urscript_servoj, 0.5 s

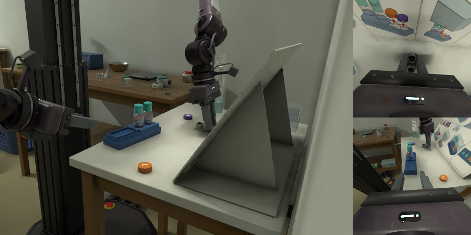R joints 33 56 -116 70 22 55 -145, 256 -222 92, 6 93 -37, 100 -6 0, 42. L joints 38 30 -92 77 -31 -43 -64, 401 119 22, 24 1 -97, 4 -100 0, 23. Torso joints 931. Base. Camera 691 -599 289, -47 83 -31, 86 51 5
servoj([0.5779, 0.9845, -2.0323, 1.2189, 0.3839, 0.9554, -2.5393]) # right
rq_move(158) # right
servoj([0.6550, 0.5225, -1.6094, 1.3412, -0.5368, -0.7421, -1.1180]) # left
rq_move(202) # left
set_torso([0.931])
set_base([0.000, 0.000, 0.0000])

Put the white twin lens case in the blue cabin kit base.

servoj([0.5776, 0.9843, -2.0318, 1.2179, 0.3842, 0.9562, -2.5389]) # right
servoj([0.7439, 0.6109, -1.6316, 1.5525, -0.6432, -0.7472, -1.2172]) # left
rq_move(255) # left
